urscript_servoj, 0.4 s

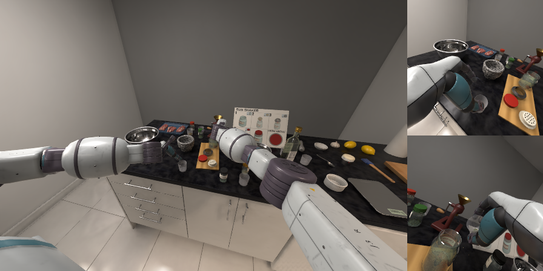R joints 85 -11 -84 35 1 -42 87, 1016 237 1060, 58 8 -81, 81 -2 58, 45, tips 22 25 154, 30 90 155, 5 91 155. L joints 72 78 -79 123 23 -65 137, 654 415 1054, 54 -30 -79, -49 -87 -1, 62, tips 22 -17 154, 30 -99 155, 6 -100 155. Torso joints 552. Base. Camera 134 33 1556, 80 31 -51, 37 -93 0
servoj([1.4771, -0.1854, -1.4614, 0.6069, 0.0143, -0.7414, 1.5210]) # right
rq_move(158) # right
set_thumb([0.022, 0.025, 0.154]) # right
set_index([0.030, 0.090, 0.155]) # right
set_middle([0.005, 0.091, 0.155]) # right
servoj([1.2490, 1.3668, -1.3719, 2.1506, 0.3995, -1.1383, 2.3846]) # left
rq_move(122) # left
set_thumb([0.022, -0.017, 0.154]) # left
set_index([0.030, -0.099, 0.155]) # left
set_middle([0.006, -0.100, 0.155]) # left
set_torso([0.552])
set_base([0.000, 0.000, 0.0000])

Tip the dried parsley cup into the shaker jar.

servoj([1.4878, -0.2432, -1.5328, 0.5162, -0.0398, -0.6801, 1.4086]) # right
rq_move(164) # right
set_thumb([0.022, 0.027, 0.153]) # right
set_index([0.030, 0.090, 0.154]) # right
set_middle([0.005, 0.089, 0.155]) # right
servoj([1.2489, 1.3674, -1.3720, 2.1502, 0.3996, -1.1370, 2.3847]) # left
rq_move(121) # left
set_thumb([0.022, -0.016, 0.154]) # left
set_middle([0.006, -0.099, 0.155]) # left
